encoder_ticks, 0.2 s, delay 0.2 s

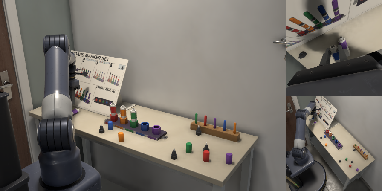R joints -43 53 55 2 75 -129, 473 401 60, -5 -1 -100, -15 -99 1, 27. Torso joints 454. Base. Camera -555 -839 693, 74 56 -37, 59 -81 -3
1554,2648,2670,2070,2901,583,27,454,0,0,2048

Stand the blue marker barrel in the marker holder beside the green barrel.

1565,2497,2887,1896,2764,682,1,454,0,0,2048
